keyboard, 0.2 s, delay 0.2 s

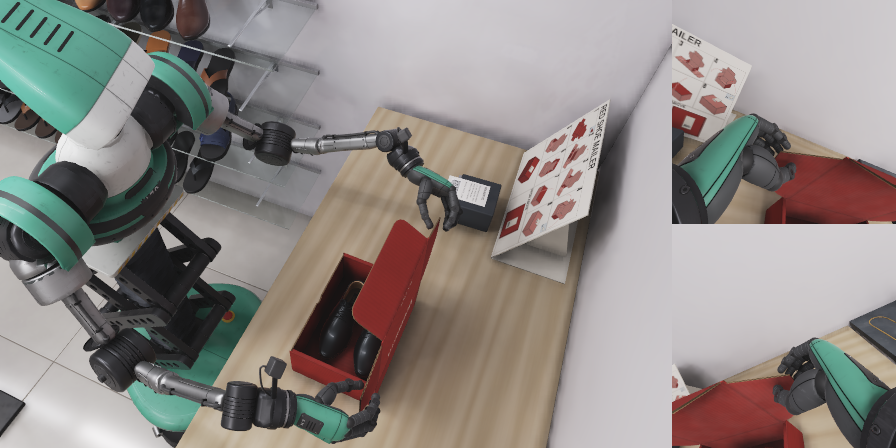R 58 925 332, 66 43 61, 68 0 -73, 20, tips 16 32 122, 21 67 125, 4 68 125, -12 69 121, -27 71 109. L 231 926 705, -4 42 -90, -100 0 5, 22, tips 16 -30 123, 21 -66 125, 4 -67 125, -12 -69 122, -27 -71 109. Base. Camera 1952, 1 80 60, 100 -1 0

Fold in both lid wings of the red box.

R> w1 z7 middle 0 -1 0 L> z6
